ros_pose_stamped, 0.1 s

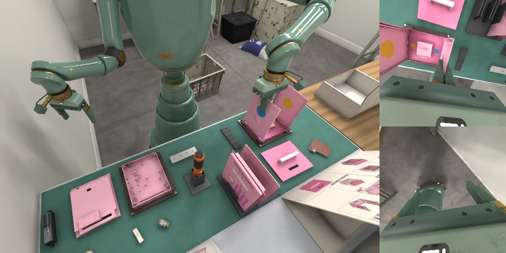R 463 -293 90, 0 0 -100, 0 -100 0, 110. L 362 426 168, 11 8 -99, 57 -82 0, 1. Camera 860 218 637, -61 -9 -79, -15 99 1
right_pose: {position: {x: 0.4629, y: -0.2930, z: 0.0903}, orientation: {x: -1.000, y: 0.000, z: 0.000, w: 0.000}}
right_gripper: {position: 0.1100}
left_pose: {position: {x: 0.3615, y: 0.4263, z: 0.1677}, orientation: {x: -0.952, y: -0.297, z: -0.063, w: 0.021}}
left_gripper: {position: 0.0014}

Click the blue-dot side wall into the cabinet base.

right_pose: {position: {x: 0.4631, y: -0.2929, z: 0.0903}, orientation: {x: -1.000, y: 0.001, z: 0.000, w: 0.000}}
left_pose: {position: {x: 0.3619, y: 0.4267, z: 0.1619}, orientation: {x: -0.953, y: -0.297, z: -0.063, w: 0.021}}
left_gripper: {position: 0.0004}
